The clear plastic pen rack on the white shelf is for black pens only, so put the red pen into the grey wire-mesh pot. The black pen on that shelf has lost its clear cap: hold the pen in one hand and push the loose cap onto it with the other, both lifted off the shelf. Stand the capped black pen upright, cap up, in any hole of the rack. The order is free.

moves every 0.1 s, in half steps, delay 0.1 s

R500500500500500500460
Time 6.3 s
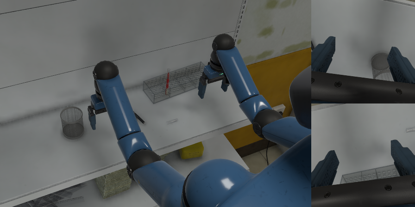C546 R570774524500600500409500458094e602739455 L472772479500600500409500458094e504738410

R496500503503490499460
R489504508507474499460 L500498500
R479508513514454499500
R473510519521436496460
R467508523523422492464
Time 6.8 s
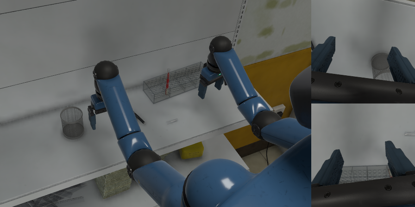C546 R567775527500600508423505436068e601740454 L472772479500600500409500458094e504738410

R462508523525416489500
R461506524527414485500
R461504524527414481500
R462500523529414477500
R460498519529416473500
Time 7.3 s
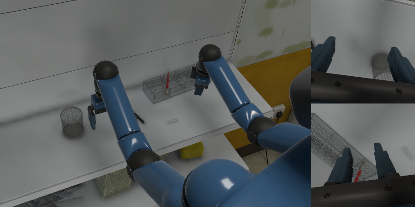C546 R556777534498595531494531405039e597742450 L472772479500600500409500458094e504738410

R460494519528418470500
R459492516528418465500
R458492513529420464500
R457490511530422462500
R457486511532424458500
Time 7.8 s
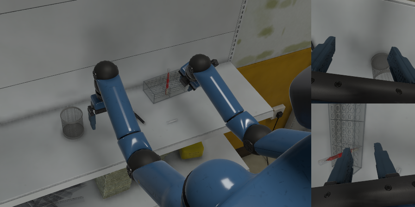C546 R545775538494585553571541443039e594746445 L472772479500600500409500458094e504738410

R457484508532426454500
R459482504532430454500
R459482500532436456500
R466486499527450464500
R475490500519466474500
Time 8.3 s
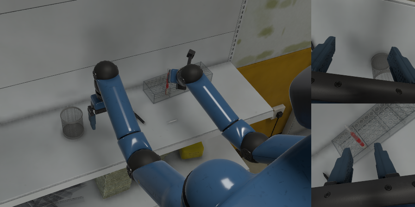C546 R533771540486570570599511510039e591749439 L472772479500600500409500458094e504738410

R488494500511480483500
hold
R500498500
hold
hold
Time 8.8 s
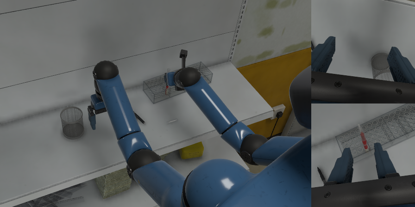C546 R531770540484567573597500523039e591750438 L472772479500600500409500458094e504738410

hold
R499512506
R497528514
R495546525
R495556534
R495556538
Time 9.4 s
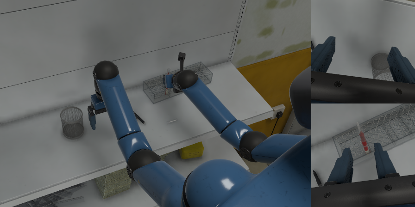C546 R530778544484567572597500522039e590748440 L472771479500600500409500458094e504738410

R493548537
R492536530
R496522520
R499510511
hold
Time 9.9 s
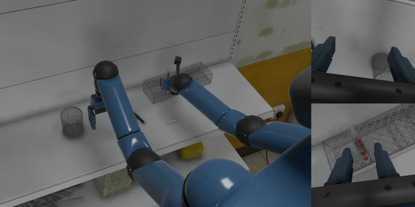C546 R528788552484567572597500522039e587738447 L472772479500600500409500458094e504738410

R501498498
R501498498500500500460
hold
hold
hold
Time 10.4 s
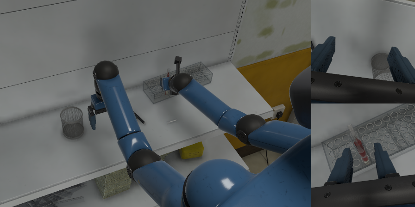C546 R528788552484567573597500522039e587737447 L472772479500600500409500458094e504738410

hold
hold
hold
hold
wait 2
R500478500
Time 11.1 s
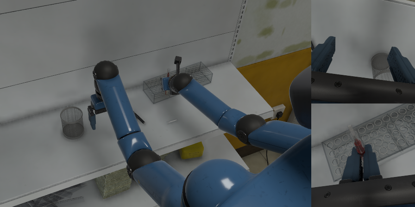C546 R528788552484567573597500522009e587737447 L472772479500600500409500458094e504738410

R501454498
R501434498
R501420498
R498412499
R496416495497502505500
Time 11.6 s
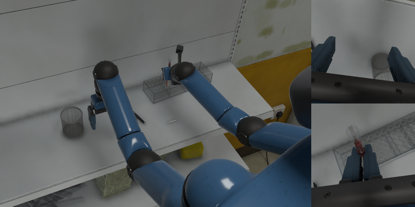C546 R528772552483567573597500522009e587739447 L472772479500600500409500458094e504738410

R478434481486512529500
R459458466475522553500 L501498503503498499460
R449478456466526566500 L499496518508492498460
R445488451458528571500 L498492533517482494460
R445494451453530568500 L503482543521466482500
